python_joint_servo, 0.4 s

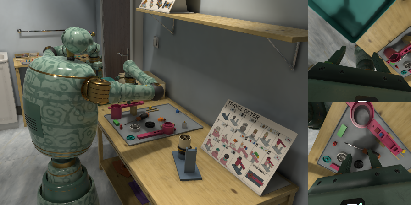R joints 88 17 -75 101 127 -129 3, 457 -33 145, 0 0 -100, 83 56 0, 48. L joints 108 64 -86 116 140 -122 105, 439 301 210, 0 0 -100, 19 -98 0, 80. Torso joints 272. Base. Camera -628 -1230 792, 68 63 -38, 68 -73 3
right.servo_j([1.537, 0.299, -1.310, 1.757, 2.221, -2.259, 0.059])
right.gripper.move(0.048)
left.servo_j([1.878, 1.123, -1.497, 2.033, 2.435, -2.122, 1.839])
left.gripper.move(0.080)
torso.move(0.272)
base.move(0.000, 0.000, 0.000)

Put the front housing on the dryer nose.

right.servo_j([1.469, 0.165, -1.265, 1.636, 2.149, -2.318, -0.230])
left.servo_j([1.879, 1.123, -1.497, 2.033, 2.436, -2.123, 1.840])
